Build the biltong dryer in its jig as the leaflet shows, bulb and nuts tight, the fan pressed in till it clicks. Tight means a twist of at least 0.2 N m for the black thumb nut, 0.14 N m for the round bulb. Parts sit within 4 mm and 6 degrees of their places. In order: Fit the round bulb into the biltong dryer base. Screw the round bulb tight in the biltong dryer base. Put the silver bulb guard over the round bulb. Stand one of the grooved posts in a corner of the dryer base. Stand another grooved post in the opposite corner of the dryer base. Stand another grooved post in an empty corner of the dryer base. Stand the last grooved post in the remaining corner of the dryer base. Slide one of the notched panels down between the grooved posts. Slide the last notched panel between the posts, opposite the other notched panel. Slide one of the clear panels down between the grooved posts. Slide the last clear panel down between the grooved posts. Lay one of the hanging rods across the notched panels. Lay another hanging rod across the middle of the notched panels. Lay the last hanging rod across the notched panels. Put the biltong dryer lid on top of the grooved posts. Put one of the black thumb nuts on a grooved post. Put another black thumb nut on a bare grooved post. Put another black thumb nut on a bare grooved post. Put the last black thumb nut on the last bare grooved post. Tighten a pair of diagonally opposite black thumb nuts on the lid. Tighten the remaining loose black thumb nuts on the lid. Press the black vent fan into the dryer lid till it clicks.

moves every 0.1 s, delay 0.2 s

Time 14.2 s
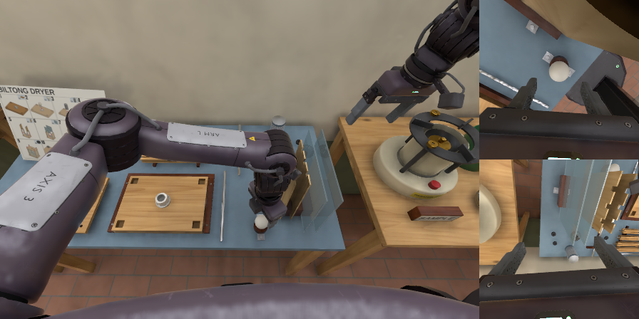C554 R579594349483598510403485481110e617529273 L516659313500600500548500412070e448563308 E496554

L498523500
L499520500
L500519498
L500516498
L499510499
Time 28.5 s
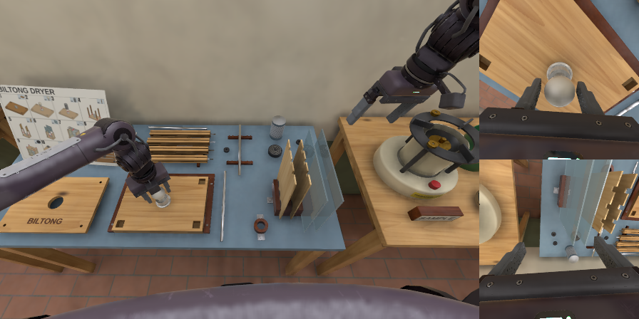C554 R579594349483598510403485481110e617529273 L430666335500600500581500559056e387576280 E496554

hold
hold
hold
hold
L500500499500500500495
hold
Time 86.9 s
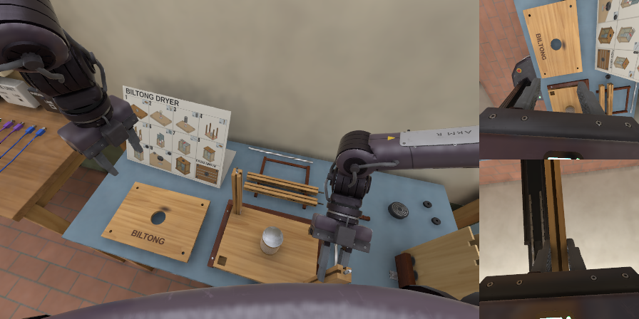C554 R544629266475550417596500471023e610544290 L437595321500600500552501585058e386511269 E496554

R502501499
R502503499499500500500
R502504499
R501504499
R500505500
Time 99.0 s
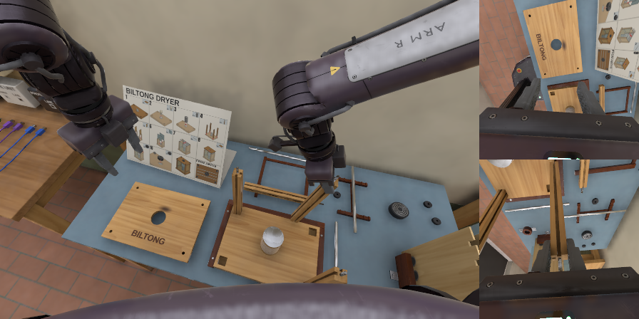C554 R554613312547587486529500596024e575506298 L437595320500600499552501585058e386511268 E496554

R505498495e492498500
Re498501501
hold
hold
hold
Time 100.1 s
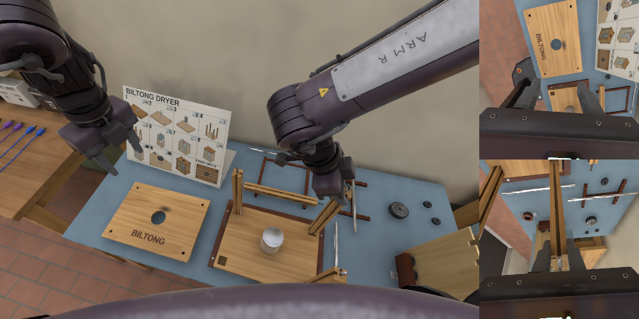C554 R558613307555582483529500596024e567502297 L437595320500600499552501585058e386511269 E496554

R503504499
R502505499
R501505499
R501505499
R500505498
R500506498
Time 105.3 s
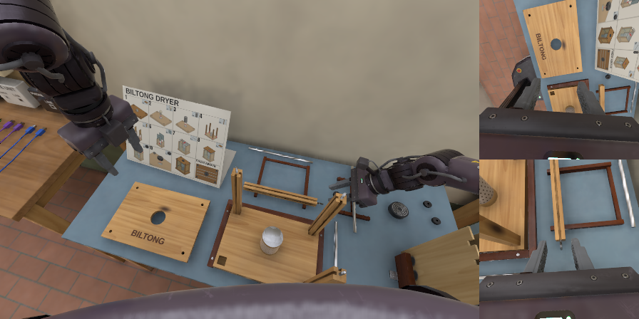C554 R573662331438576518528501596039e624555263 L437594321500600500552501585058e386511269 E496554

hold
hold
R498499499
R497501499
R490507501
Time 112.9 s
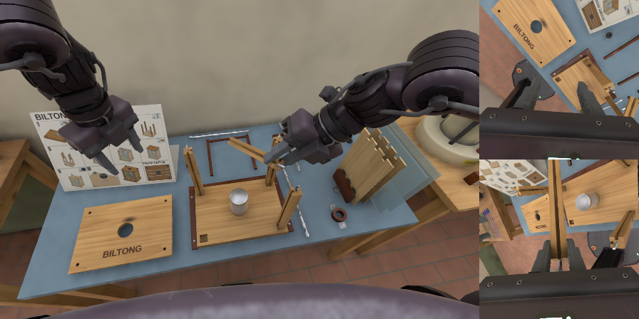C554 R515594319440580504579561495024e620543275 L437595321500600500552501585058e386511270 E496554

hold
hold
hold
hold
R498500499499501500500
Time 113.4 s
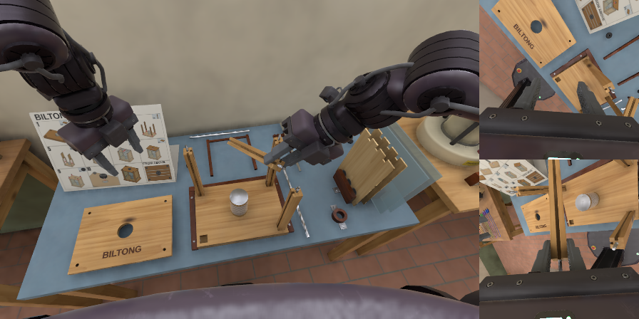C554 R515594318440580504579561495024e620542274 L437595321500600500552500585058e386511269 E496554

R490500497495505500500
R482499495491510501500
R476499493488512501500
R474500491487513501500
R474499491487513501500
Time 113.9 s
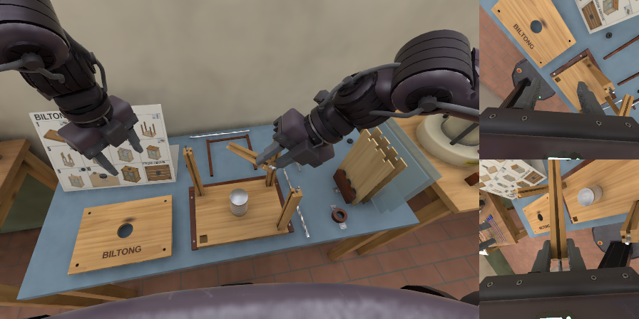C554 R510595317439580502578560480024e618542278 L437595321500600499552501585058e386511269 E496554

R474499490487513501500
R474499489487513501500
R474499489487513501500
R474499490487513501500e483498518
R474500490487513501500
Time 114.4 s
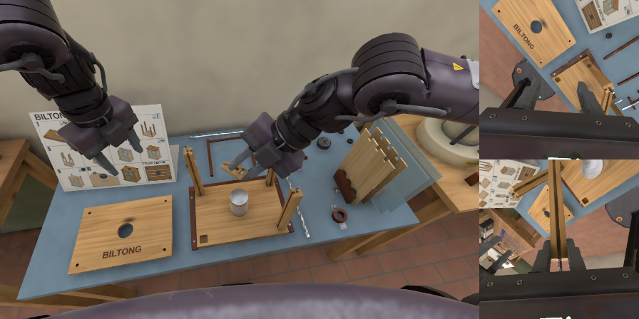C554 R494595312438578496566550444024e608542291 L437595320500600499552501585058e386511269 E496554

R476502490488513501500
R477505489487513501500
R479508490487514501500
R480510491487513501500
R482513492487513501500
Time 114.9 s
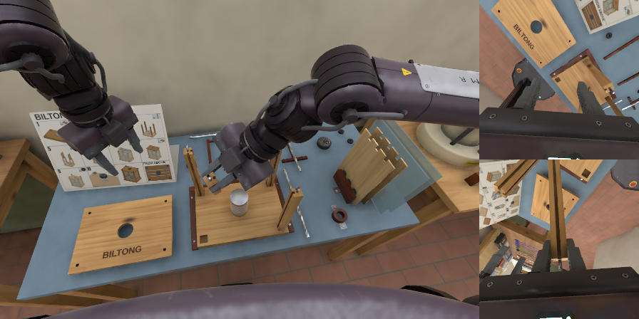C554 R480597307435576493548533419024e599544300 L437595320500600500552501585058e386511269 E496554

R484517493487513501500
R486521493487513501500
R487523493487513501500
R488523494487513501500
R490520494489512501500e492514503
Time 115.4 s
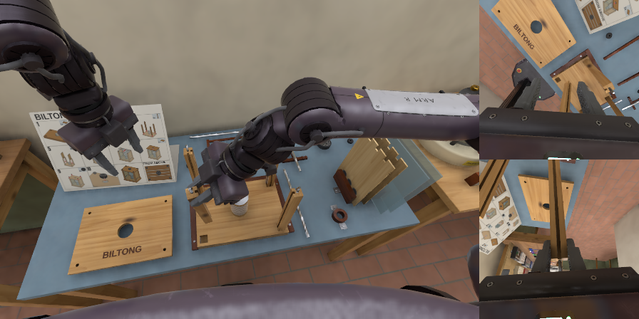C554 R472606304432573490528513405024e594551304 L437595320500600500552501585058e386511269 E496554

R495512496493507501500e496507501
R499503498e499502500
R501500499500500500500e499502500
hold
hold
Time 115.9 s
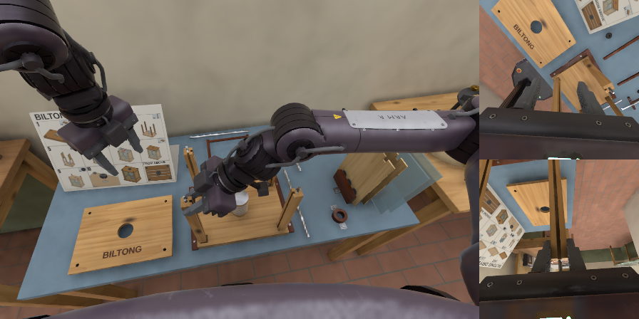C554 R468614302430570490514500401024e591558305 L437595320500600500552500585058e386511269 E496554

hold
hold
R502499499
hold
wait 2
R501501499
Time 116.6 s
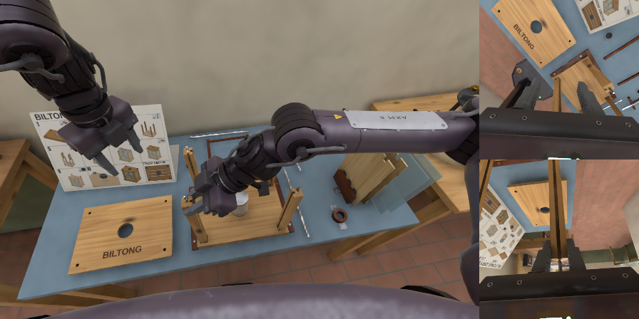C554 R468614302430571490514500401024e591558305 L437595320500600499552501585058e386511269 E496554

R501503499
R501504499
R501504499
R500505499
R500506499
R501506499
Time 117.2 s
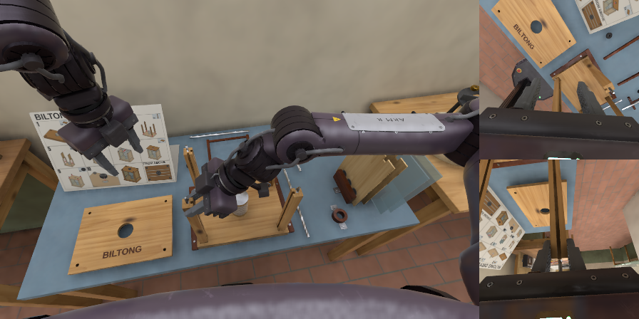C554 R468616302430571490514500401024e591559305 L437595320500600499552501585058e386511269 E496554

R501505499
hold
hold
hold
R501503499
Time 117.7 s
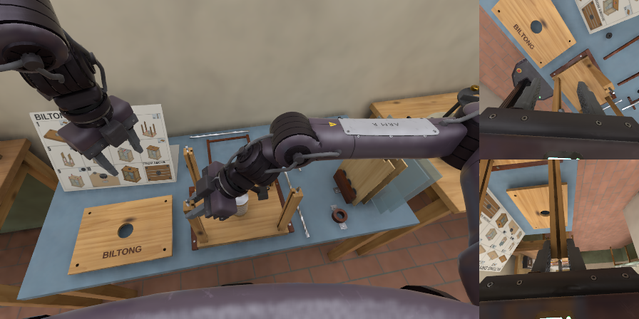C554 R468618302430571490514500401024e591561304 L437595320500600499552501585058e386511269 E496554

R501507499
R501508499
R501506499
R501503499
hold
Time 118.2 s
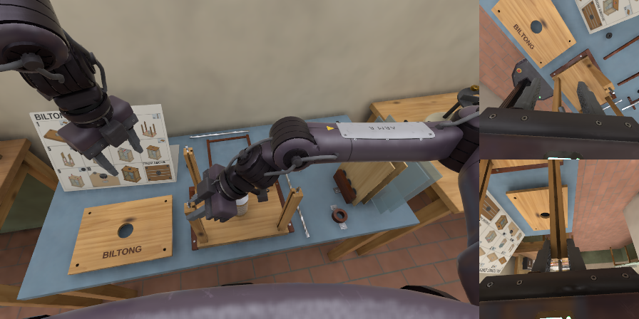C554 R468622302430571490514500401024e591562304 L437595320500600499552501585058e386511269 E496554

hold
R501501499500500499512
hold
R501501499
hold
hold
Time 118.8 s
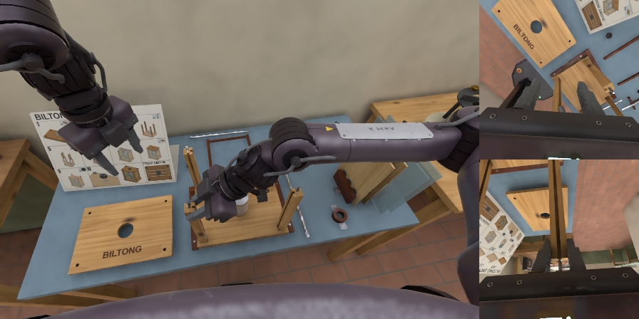C554 R468622302430571490515500401026e591562304 L437595320500600499552501585058e386511269 E496554

hold
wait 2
R510490500
R520480502
R526477504500501500500
R529479505499503499500e524482485
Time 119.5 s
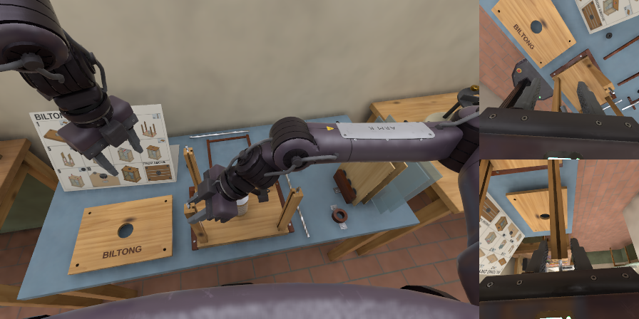C554 R471619303430571490514500401036e595560302 L437595320500600499552501585058e386511268 E496554

R535484510497507496500e525483482
R541490516496512494500e526488478
R544494520495515493500e525489477
R545496520494516493500
R545497520494516492500
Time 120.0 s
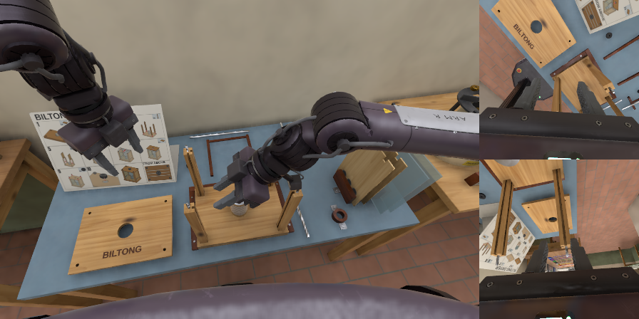C554 R490611309434575496500495400036e609552291 L437595320500600499552501585058e386511269 E496554

R546497520494516492500
R546497520495516492500
R545496520495516492500
R545497520494516492500
R546497520494516492486e507494489
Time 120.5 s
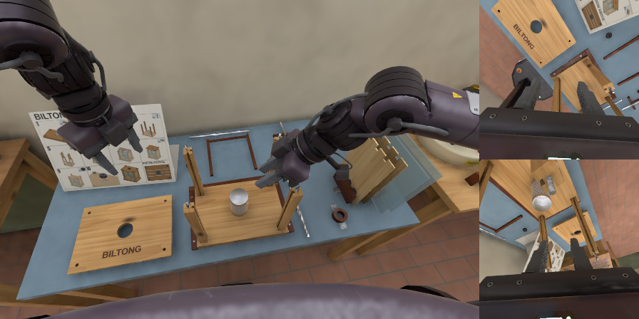C554 R515608320446584506468487406036e618548278 L437594321500600500552501585058e386511269 E496554

R546498520494516492500e503494492
R546499519494516492500e503495494
R545500519495516492500e500497497
R545500519495516491500e501496500
R546500519494516491500
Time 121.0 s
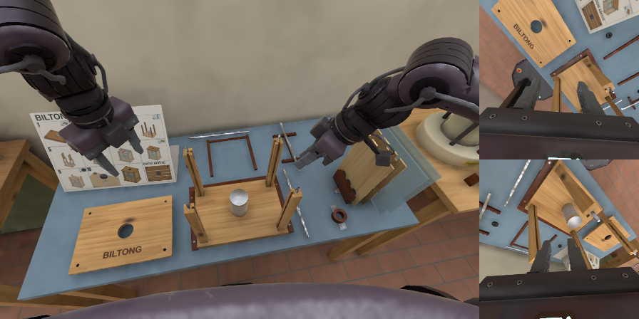C554 R541608331461591510439483422022e621546272 L437595320500600499552501585058e386511269 E496554

R546500519494516492500e498492504
R545500519495516492500e496485505
R546500518495516491500e494483508
R546500518495516491500e492481510
R545500518495516492500e490480512
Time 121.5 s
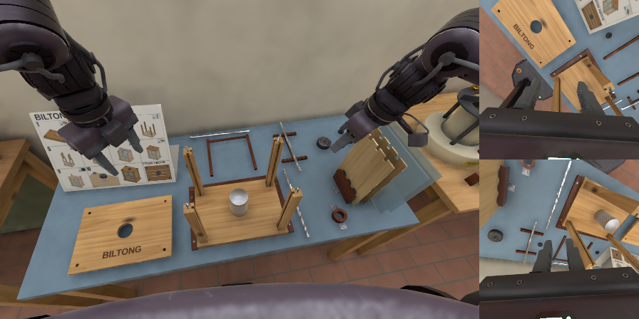C554 R566608342478597509417486447022e620541273 L437595320500600499552501585058e386511269 E496554

R546499518495516492500e487478515
R545499518494516492500e484478518
R541499516495514492500e483484520
R535499513496512493500e485491518
R519499507498507496500
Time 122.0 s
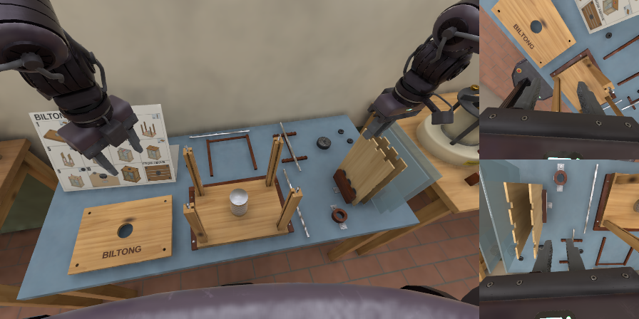C554 R592608352494600502403494475022e614530280 L437595320500600500552501585058e386511269 E496554

R505499502500502498500
hold
R499499498
R499501498
R498511499
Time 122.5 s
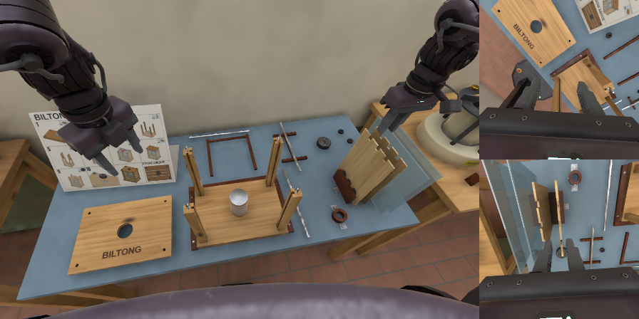C554 R599608354499600500401499484022e612530282 L437595320500600500552501585058e386511268 E496554

R497522499500500499500
R498525499
R499522499
R499519498
R499518498
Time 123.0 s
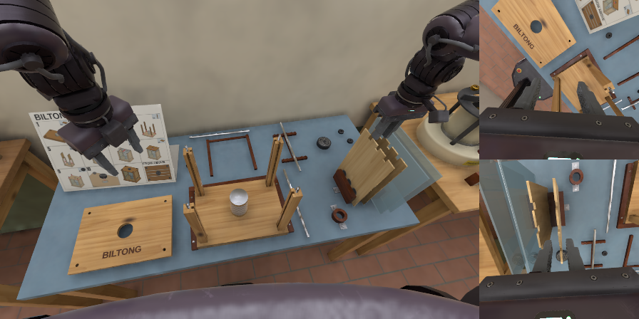C554 R598618355500600500401500484022e612533284 L437595320500600499552501585058e386511268 E496554

R499517498
R499515499
R499509499
hold
hold
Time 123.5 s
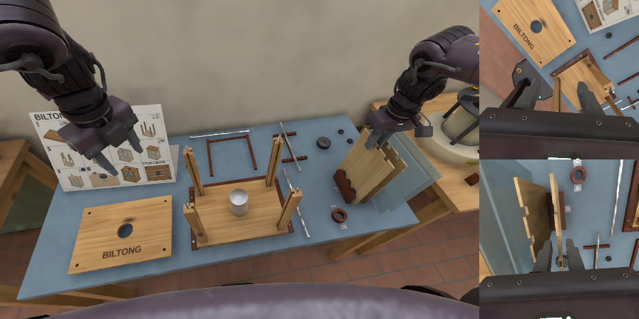C554 R598627354500600500401500484022e612537285 L437595320500600500552501585058e386511268 E496554

R499498499501500500478
hold
R500499499500500500500
hold
hold
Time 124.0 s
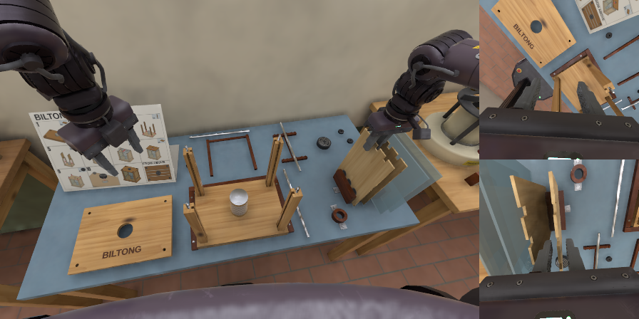C554 R598627354500600500401500484016e613537284 L437595320500600500552501585058e386511268 E496554

hold
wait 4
R499499498
hold
hold
R499499499
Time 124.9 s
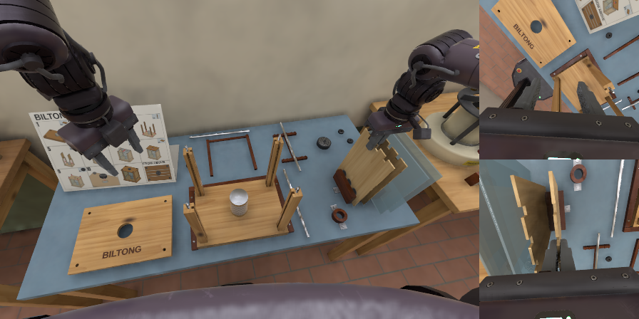C554 R598627354499600500401499484004e613537284 L437595320500600499552501585058e386511268 E496554

hold
R499498499
R499488498e497493502
R499477499
R499471499
R498470498
R492470496
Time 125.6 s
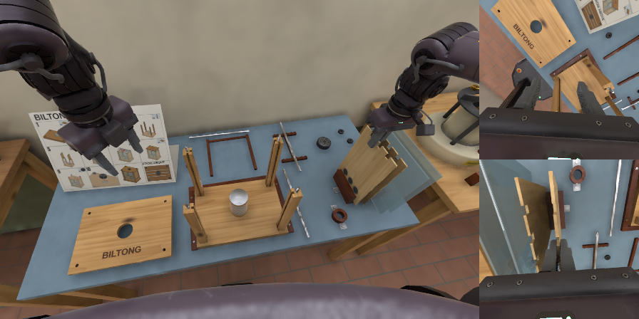C554 R598621354500600500401500484004e612533283 L437595320500600499552501585058e386511268 E496554

R484471495
R473469492e492481502
R464466489e489473501
R460464488e486471502
R460465488e484471502
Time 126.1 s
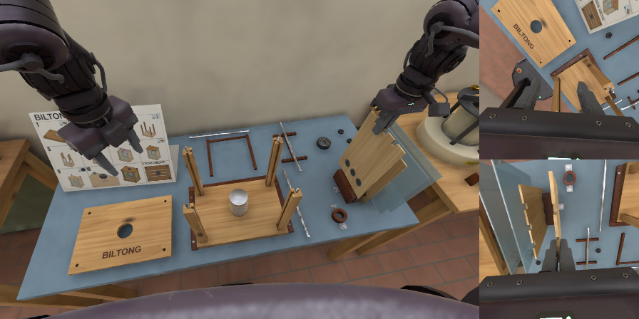C554 R589605352500600500401500484004e610525281 L437595320500600499552501585058e385511268 E496554

R460465488499501500500e482472502
R461465488e480472502
R461466489e478472501
R460466489e474468498
R460465489e470465494
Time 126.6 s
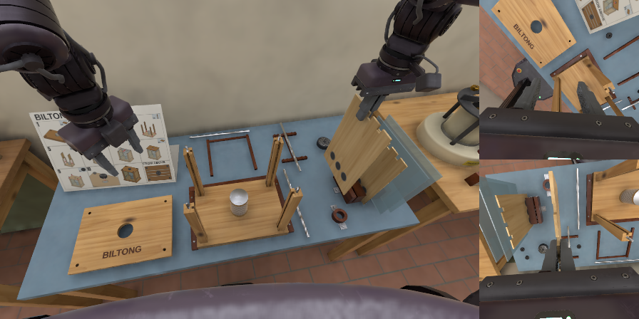C554 R568586346500600500401500485004e602509281 L437595320500600499552501585058e386511269 E496554

R460465488e467465492
R461466488e469473494
R461466489e469477494
R461466489501501500500e468478493
R462466489e468480494
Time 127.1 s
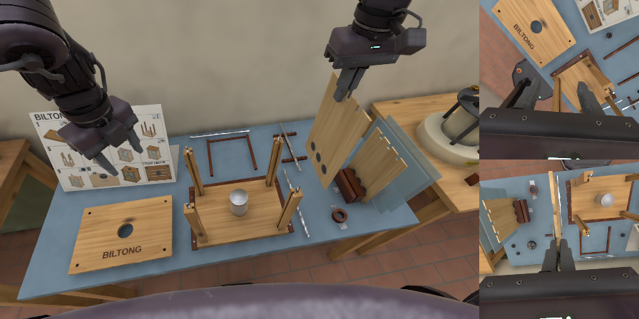C554 R546567341500600500401500485004e586492277 L437595320500600499552501585058e386511269 E496554

R467470490e468482492
R474476491e472486492
R486487495e483493497
R496496498
hold
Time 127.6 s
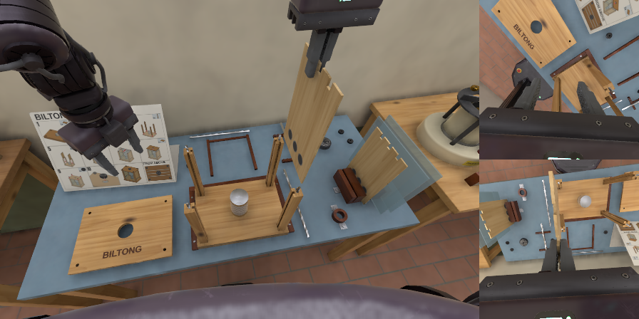C554 R528552337501600501401501486004e572484273 L437595320500600499552501585058e387511269 E496554

L502499499
hold
R501499498
R501499498
R502499498
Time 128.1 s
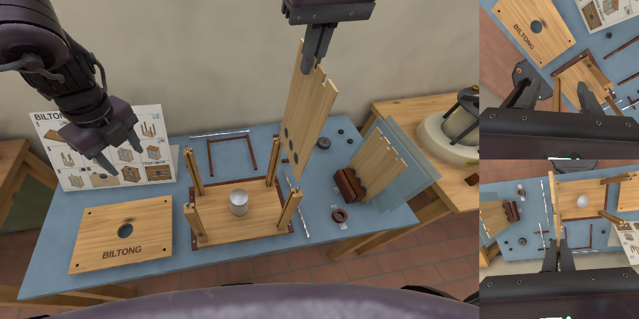C554 R528552337500600500401500486004e572484272 L437595320500600499552501585058e386511268 E496554

hold
hold
hold
hold
R502502499
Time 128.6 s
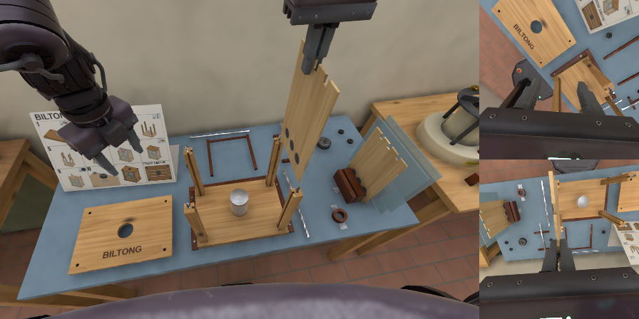C554 R528552337500600500401500486004e573484272 L437595320500600499552501585058e386511269 E496554

R503506500
R502514499
R501521499
R501518499
R501510498
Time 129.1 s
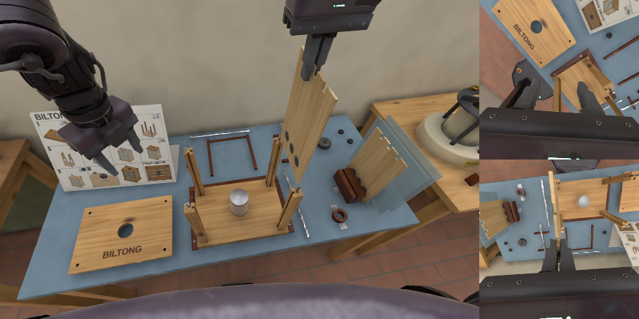C554 R529558337500600501401501486004e576486275 L437595320500600500552500585058e386511269 E496554

R501506498
R500505498
R500503498
hold
hold
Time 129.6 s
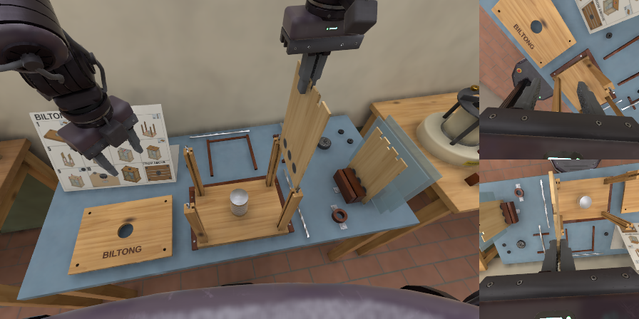C554 R529562337500600501401500486004e578488277 L437595320500600500552501585058e386511269 E496554

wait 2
R501514499
R501529499e506510511
R501537498e507513514
R501538498e509518519
R500538498e510522522
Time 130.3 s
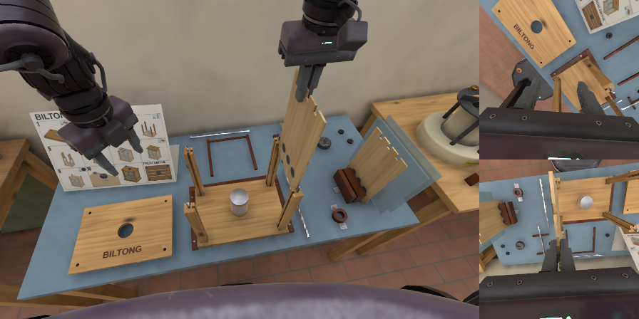C554 R529571337501600501401501486004e581492280 L437595320500600500552501585058e386511269 E496554

R501539498e507522521
R501539498e507524521
R500539498e505525521
R500539499e503524520
R501539499e503527519
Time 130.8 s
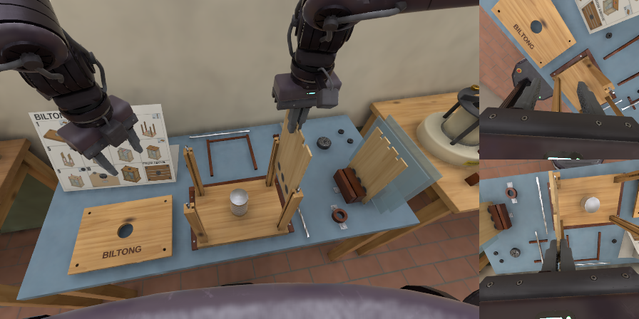C554 R529593337500600501401500486004e586504291 L437595320500600500552501585058e386511268 E496554

R501539498e503528518
R500538498e502530518
R500534498
R501529498
R501520499
